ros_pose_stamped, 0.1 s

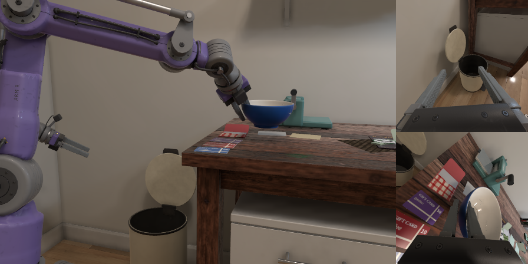R 410 -572 836, 75 -17 -64, 34 -73 59, 17. L 532 89 639, 50 -72 -49, -82 -57 0, 80. Camera -520 -724 956, 94 30 -18, 31 -95 0
right_pose: {position: {x: 0.4100, y: -0.5720, z: 0.8364}, orientation: {x: 0.858, y: 0.289, z: 0.363, w: 0.221}}
right_gripper: {position: 0.0167}
left_pose: {position: {x: 0.5323, y: 0.0892, z: 0.6389}, orientation: {x: 0.764, y: -0.399, z: 0.450, w: 0.233}}
left_gripper: {position: 0.0800}

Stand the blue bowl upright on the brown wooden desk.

right_pose: {position: {x: 0.3995, y: -0.5898, z: 0.8140}, orientation: {x: 0.857, y: 0.290, z: 0.361, w: 0.225}}
right_gripper: {position: 0.0000}
left_pose: {position: {x: 0.5322, y: 0.0894, z: 0.6390}, orientation: {x: 0.764, y: -0.399, z: 0.451, w: 0.233}}
